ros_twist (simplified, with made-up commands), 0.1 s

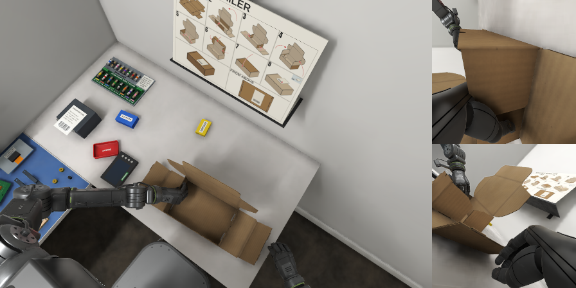R 464 -262 38, 30 51 -81, 42 69 59, 4, tips 13 31 105, 18 47 105, 4 48 106, -10 48 102, -23 50 92. L 435 133 28, 71 12 -69, -12 99 5, 0, tips 14 -34 104, 17 -43 105, 3 -43 105, -11 -42 102, -22 -41 92. Base. Camera 325 -120 1112, 29 23 -93, 61 -79 0

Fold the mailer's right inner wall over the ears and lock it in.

right_twist: {linear: {x: 0.004, y: 0.114, z: -0.094}, angular: {x: 0.39, y: -0.03, z: 0.09}}
right_gripper: {position: 0.004}
right_thumb: {thumb_x: 0.000, thumb_y: 0.000, thumb_z: 0.000}
right_index: {index_x: 0.000, index_y: 0.000, index_z: 0.000}
right_middle: {middle_x: 0.000, middle_y: 0.000, middle_z: 0.000}
right_ring: {ring_x: 0.000, ring_y: 0.000, ring_z: 0.000}
right_little: {little_x: 0.000, little_y: 0.000, little_z: 0.000}
left_twist: {linear: {x: 0.000, y: 0.000, z: 0.000}, angular: {x: 0.00, y: 0.00, z: 0.00}}
left_gripper: {position: 0.000}
left_thumb: {thumb_x: 0.000, thumb_y: 0.000, thumb_z: 0.000}
left_index: {index_x: 0.000, index_y: 0.000, index_z: 0.000}
left_middle: {middle_x: 0.000, middle_y: 0.000, middle_z: 0.000}
left_ring: {ring_x: 0.000, ring_y: 0.000, ring_z: 0.000}
left_little: {little_x: 0.000, little_y: 0.000, little_z: 0.000}
cmd_vel: {linear: {x: 0.000, y: 0.000}, angular: {z: 0.00}}
